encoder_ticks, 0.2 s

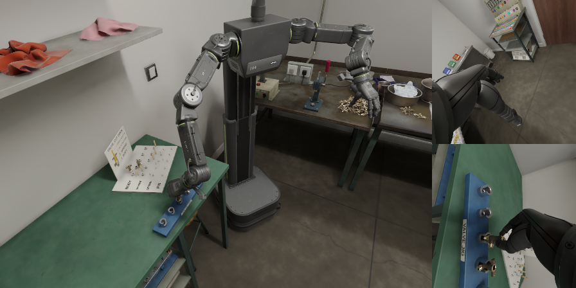R joints 64 53 -114 48 73 -77 98, 377 -590 86, -47 8 -88, -14 -99 -1, 3, tips 13 28 104, 14 51 106, 5 37 57, -8 35 51, -18 34 45. L joints 80 61 -87 118 50 -69 65, 524 220 316, 0 0 -100, -100 0 0, 81, tips 13 10 103, 18 -89 104, 3 -90 105, -11 -90 102, -24 -88 86. Torso joints 930. Base. Camera 1047 -675 880, -71 30 -64, 44 90 -6
2780,2656,749,2600,2875,1170,3158,3,13,28,104,14,51,106,5,37,57,-8,35,51,-18,34,45,2956,2738,1059,3392,2616,1265,2784,81,13,10,103,18,-89,104,3,-90,105,-11,-90,102,-24,-88,86,930,0,0,2048

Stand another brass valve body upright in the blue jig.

2777,2638,728,2574,2896,1184,3153,0,13,32,104,14,46,104,5,37,57,-8,35,51,-18,34,45,2957,2739,1059,3393,2616,1265,2784,81,13,10,103,18,-89,104,3,-90,105,-11,-90,102,-24,-88,86,930,0,0,2048
